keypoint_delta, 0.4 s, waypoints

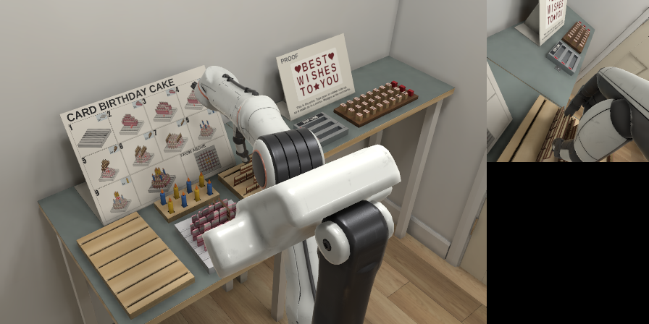R 36 872 1138, 0 100 0, 80 0 60, 25, tips 21 35 176, 22 101 178, 9 61 100, -14 57 89, -30 56 80. Base. Camera 973, 0 62 78, 100 0 0

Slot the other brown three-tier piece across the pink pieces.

R492455481514500505486500494t501507499i501492499m500500493r499501493l500502495 B500500500
